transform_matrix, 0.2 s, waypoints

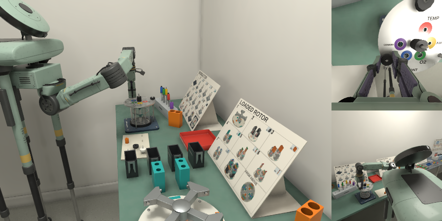R 512 338 180, 0 0 -100, 33 -94 0, 27. Base. Camera 985 -1035 624, -18 91 -36, 98 18 -3
matrix: 0.943 0.333 0.000 0.512 0.333 -0.943 -0.004 0.338 -0.001 0.004 -1.000 0.180; gripper: 0.027
base: 0.000 0.000 0.000

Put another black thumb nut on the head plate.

matrix: 0.983 -0.183 0.007 0.513 -0.183 -0.983 -0.004 0.338 0.007 0.003 -1.000 0.179; gripper: 0.018
